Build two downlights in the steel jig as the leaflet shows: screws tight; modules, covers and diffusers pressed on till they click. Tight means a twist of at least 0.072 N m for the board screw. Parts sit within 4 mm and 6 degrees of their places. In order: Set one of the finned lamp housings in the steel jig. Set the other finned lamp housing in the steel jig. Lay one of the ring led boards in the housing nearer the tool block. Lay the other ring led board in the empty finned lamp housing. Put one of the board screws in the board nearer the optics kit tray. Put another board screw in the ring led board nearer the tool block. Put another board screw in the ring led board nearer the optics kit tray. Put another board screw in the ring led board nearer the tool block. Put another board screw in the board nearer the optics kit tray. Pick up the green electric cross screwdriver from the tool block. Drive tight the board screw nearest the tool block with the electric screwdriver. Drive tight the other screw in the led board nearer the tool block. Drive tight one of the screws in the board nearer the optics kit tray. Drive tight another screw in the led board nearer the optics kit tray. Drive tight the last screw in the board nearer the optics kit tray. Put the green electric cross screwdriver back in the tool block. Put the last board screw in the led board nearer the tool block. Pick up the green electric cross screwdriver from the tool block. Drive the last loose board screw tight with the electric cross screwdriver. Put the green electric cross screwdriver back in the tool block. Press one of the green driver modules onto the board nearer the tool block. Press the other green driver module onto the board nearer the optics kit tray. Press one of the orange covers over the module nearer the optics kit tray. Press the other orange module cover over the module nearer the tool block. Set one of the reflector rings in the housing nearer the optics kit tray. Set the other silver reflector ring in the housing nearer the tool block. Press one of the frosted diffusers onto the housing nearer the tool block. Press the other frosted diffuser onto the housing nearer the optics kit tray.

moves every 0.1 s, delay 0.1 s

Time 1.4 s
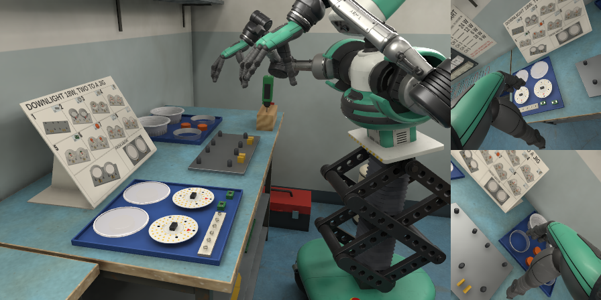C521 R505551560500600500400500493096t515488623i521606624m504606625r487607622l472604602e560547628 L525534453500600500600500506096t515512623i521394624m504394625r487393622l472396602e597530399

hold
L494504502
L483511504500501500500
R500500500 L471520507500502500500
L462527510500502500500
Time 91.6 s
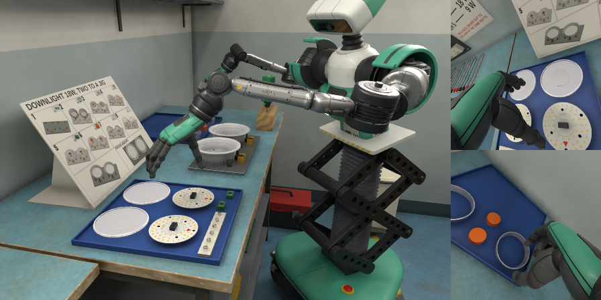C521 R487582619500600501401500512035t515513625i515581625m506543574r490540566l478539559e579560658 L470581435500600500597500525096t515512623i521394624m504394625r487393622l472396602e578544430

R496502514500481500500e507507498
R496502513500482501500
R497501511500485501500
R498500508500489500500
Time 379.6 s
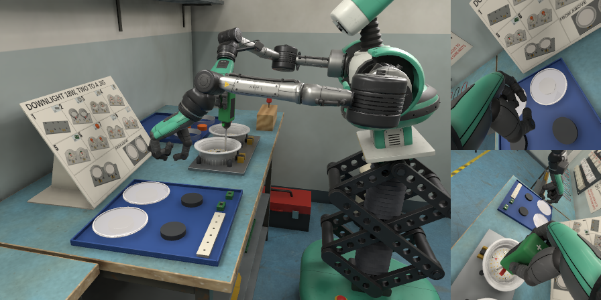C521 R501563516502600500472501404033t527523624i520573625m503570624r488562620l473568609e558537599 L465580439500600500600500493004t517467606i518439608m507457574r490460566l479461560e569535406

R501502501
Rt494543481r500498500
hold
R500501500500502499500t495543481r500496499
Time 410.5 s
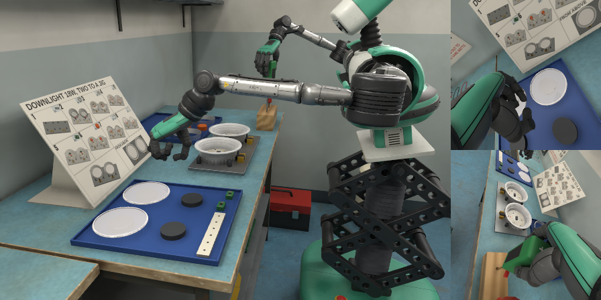C521 R546553609501600496435498424036t515522624i519572625m504573625r487562620l473568609e634535651 L465580440500600500600500493004t517467606i518439608m507457574r490460566l479461560e569534406

hold
hold
R501507500
R501516500
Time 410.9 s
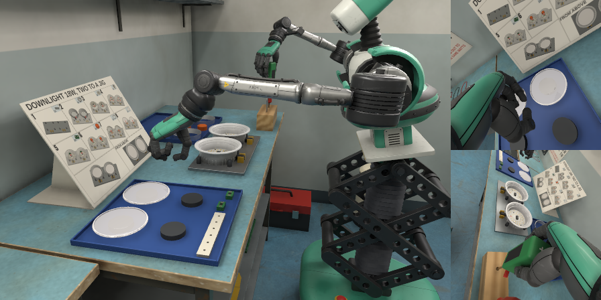C521 R546554609501600496435498424036t515522624i519572625m504573625r487562620l473568609e634536651 L465580440500600500600500493004t517467606i518439608m507457574r490460566l479461560e569534406

R501522500
R500521500
R500518500
R501513500
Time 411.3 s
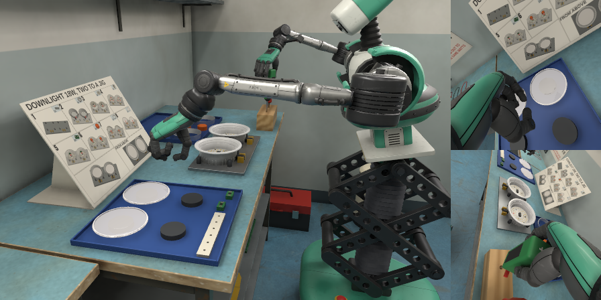C521 R546563609501600496435498424036t515522624i519572625m504573625r487562620l473568609e637537651 L465580440500600500600500493004t517467606i518439608m507457574r490460566l479461560e569535406

R501507500
hold
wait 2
R500500500
R500501500
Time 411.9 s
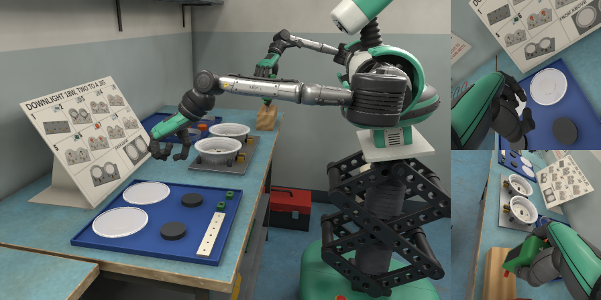C521 R546567609501600496435498424036t515522624i519572625m504573625r487562620l473568609e638538651 L465580440500600500600500493004t517467606i518439608m507457574r490460566l479461560e569534406

R501503500
R501503500
R501503500
R500502500
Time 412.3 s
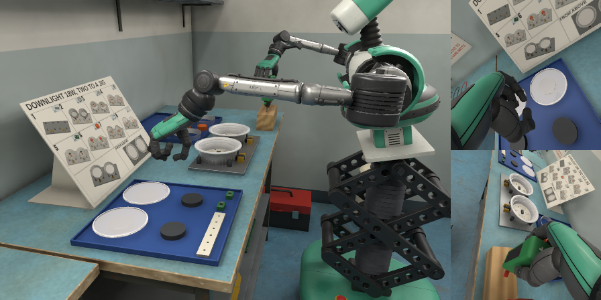C521 R546568609501600496435498424036t515522624i519572625m504573625r487562620l473568609e638538651 L465580440500600500600500493004t517467606i518439608m507457574r490460566l479461560e569535406

R500503500
R501499500
hold
hold
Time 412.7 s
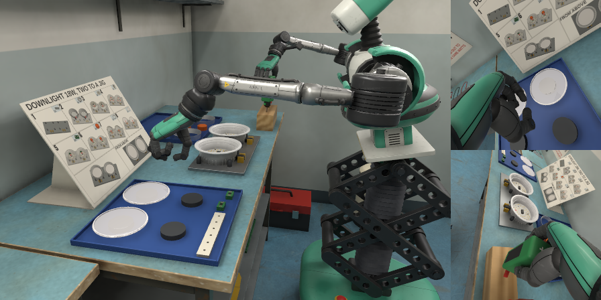C521 R546568608501600496435498424036t515522624i519572625m504573625r487562620l473568609e638538651 L465580439500600500600500493004t517467606i518439608m507457574r490460566l479461560e569534406

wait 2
R500499500
Rt501525493i501486497m500492498r500499500
Rt499500500i500499500m500499500r500500501
Rt500499500i500501500m500501500r500501500l500501500
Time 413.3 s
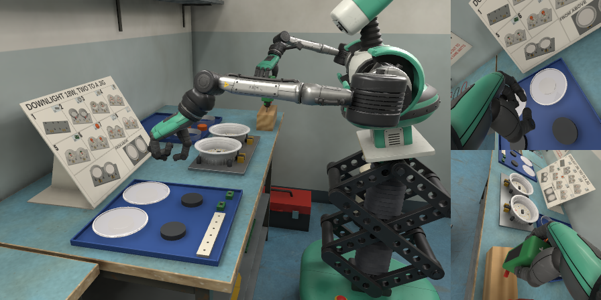C521 R546568608501600496435497424036t515522624i519572625m504573625r487562620l473568609e638538651 L465580440500600500600500493004t517467606i518439608m507457574r490460566l479461560e569534406

Rt500499500i499502500m500501500r500502500l500502500
Rt500499500i499502500m500502500r500503499l500503500
Rt500498500i500502500m500503500r500504500l500504500
R500500500t500491499i500509500m500509500r500512501l500511500
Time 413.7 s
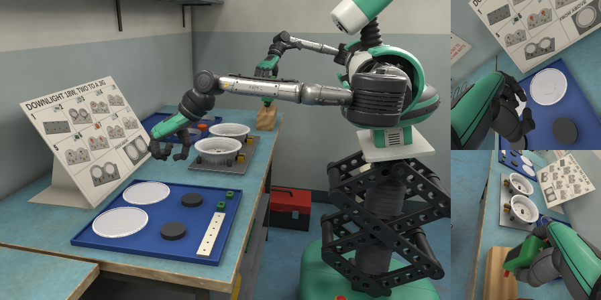C521 R546568609501600496435498424042t515519625i519575625m504576626r487564620l473570609e638538651 L465580440500600500600500493004t517467606i518439608m507457574r490460566l479461560e569534406

Rt500488499i501513500m500513500r500521501l500516500
Ri501513500m500512500r501517501l500516500
Ri501506500m500505500r501512500
Ri501500500m500499500
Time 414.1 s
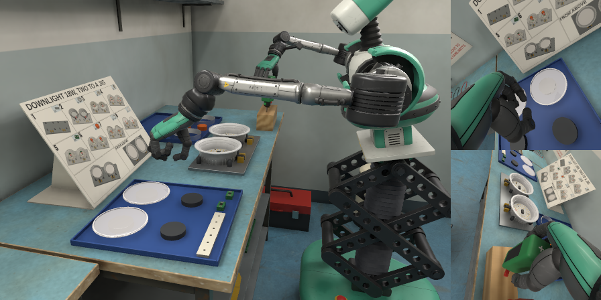C521 R546568609501600496435498424066t514507624i520588626m504588626r487584622l472588609e638538651 L465580439500600500600500493004t517467606i518439608m507457574r490460566l479461560e569534406

Rt501500501
hold
hold
R501499500t500501500
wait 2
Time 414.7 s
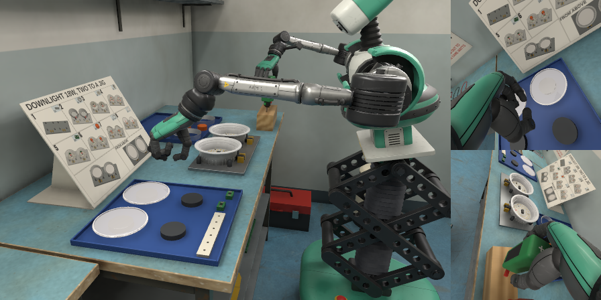C521 R546568609501600496435498424064t515507625i521587626m504586626r488587621l472589609e638538651 L465580440500600500600500493004t517467606i518439608m507457574r490460566l479461560e569534406

R500498500
hold
R500498500
R500498500
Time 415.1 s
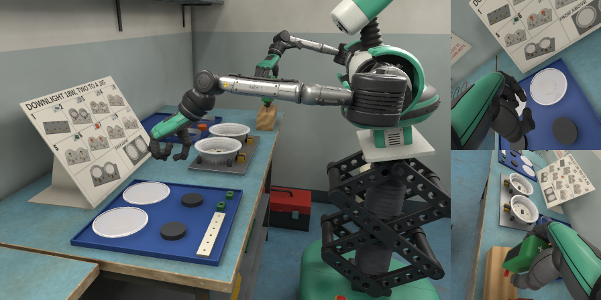C521 R546568609501600496435498424064t515508625i521587626m504586626r488587621l472589609e638538651 L465580439500600500600500493004t517467606i518439608m507457574r490460566l479461560e569534406

hold
hold
hold
R500492500 L501489500
R501482500 L502477501
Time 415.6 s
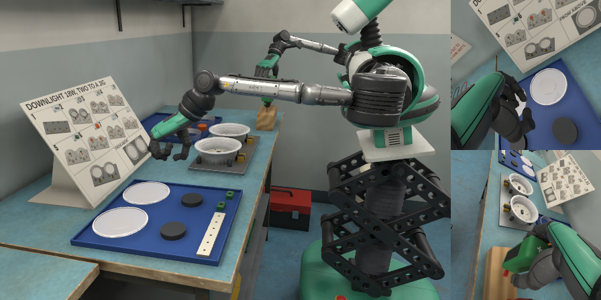C521 R546567609501600496435498424064t515508625i521587626m504586626r488587621l472589609e638538651 L465580439500600500600500493004t517467606i518439608m507457574r490460566l479461560e569534406

R501469500 L507465506500501500500
R502461501 L514461512500502500500
R505458506 L523464519500503500500
R509460511 L530470524500504499500
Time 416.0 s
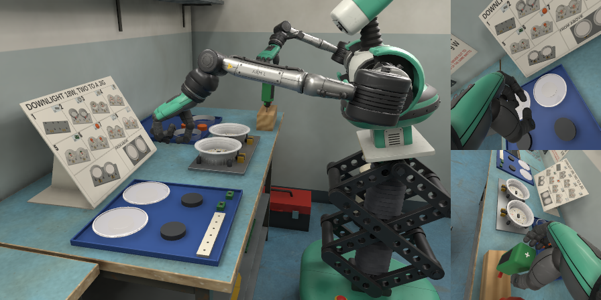C521 R546556609501600496435498424064t515508625i521587626m504586626r488587621l472589609e635536651 L468568442499600500600501491004t517467606i518439608m507457574r490460566l479461560e570533406

R510467512 L534473527500505499500
R509475511 L535474528500505500500
R505487506 L535475529500506499500
R502495502 L535475529500505499500
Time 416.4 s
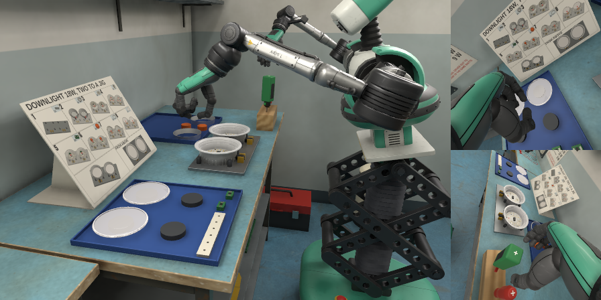C521 R550542613501600496435498424064t515508625i521587626m504586626r488587621l472589609e634534651 L482556453499600500599501485004t517467606i518439608m507457574r490460566l479461560e573534404

L533476528500505499500
L531478525500505499500
L526481521500504499500
L519486516500503499500
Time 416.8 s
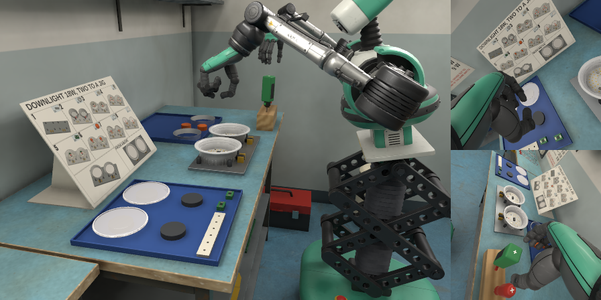C521 R550541614501600496435498424064t515508625i521587626m504586626r488587621l472589609e634534651 L495546464499600500598501478004t517467606i518439608m507457574r490460566l479461560e574533403

L510492509
hold
hold
R500500500
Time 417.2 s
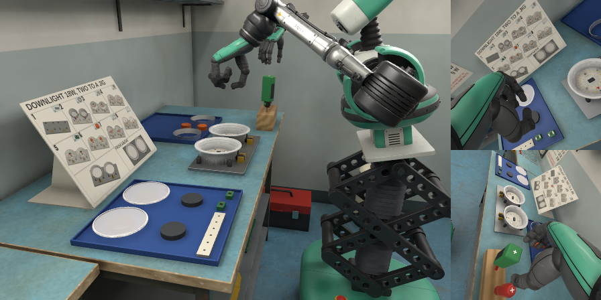C521 R550541614501600496435498424064t515508625i521587626m504586626r488587621l472589609e634534651 L501542468500600499597500476004t517467606i518439608m507457574r490460566l479461560e574532404

hold
B500503500
B499508500
B499514500
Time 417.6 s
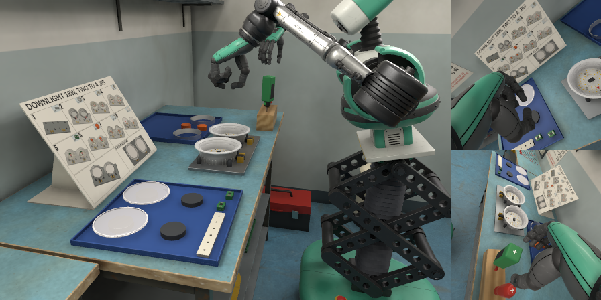C521 R550541614501600496435498424064t515508625i521587626m504586626r488587621l472589609e634534651 L501542468500600499597500476004t517467606i518439608m507457574r490460566l479461560e574532404

L500501497501500500500 B499520500
B499527500
B498532500
B497537500
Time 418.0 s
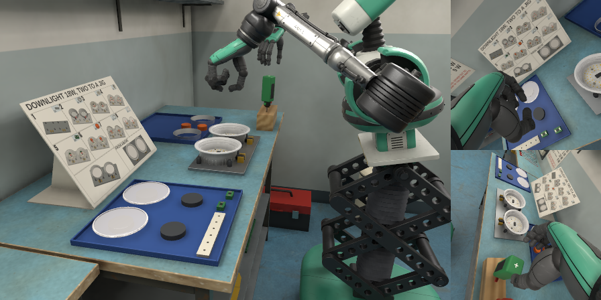C521 R549541606501600496435498424064t515508625i521587626m504586626r488587621l472589609e632534643 L499542460500600500597500476004t517467606i518439608m507457574r490460566l479461560e572532396

B496542500
B496547500
B496551500
B497555500
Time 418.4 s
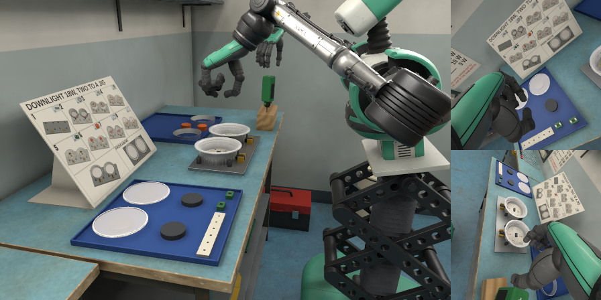C521 R546541589501600496435498424064t515508625i521587626m504586626r488587621l472589609e629534626 L496542443500600500597500476004t517467606i518439608m507457574r490460566l479461560e569532379

B497558500
B496560500
B496562501
B496565501
